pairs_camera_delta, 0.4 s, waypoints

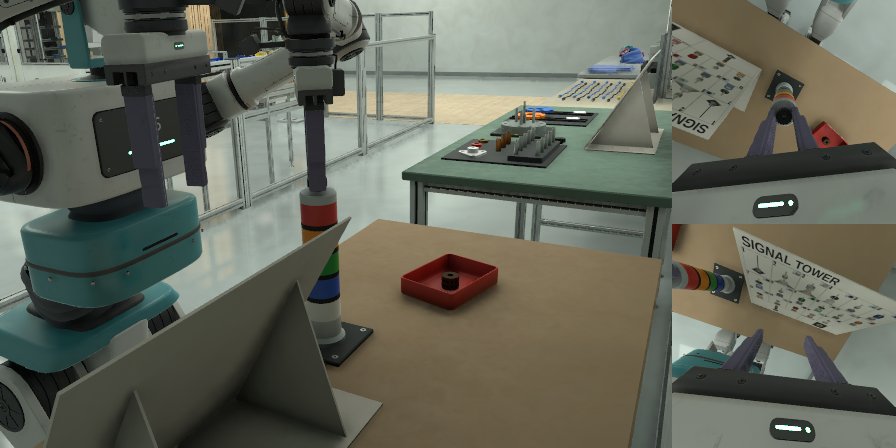R -180 -44 687, 4 94 33, -30 32 -90, 76. L -29 -67 903, 4 94 33, -10 -32 94, 29. Base. Camera 1265, -4 -94 -33

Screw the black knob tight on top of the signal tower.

R: position x=+1 y=+0 z=+0 rotation rx=+0.2 ry=+0.4 rz=+0.2 | L: position x=+2 y=-1 z=-1 rotation rx=+1.9 ry=+48.5 rz=+16.4 grip=-5 | base forward=+1 left=+0 turn_left=+0.0
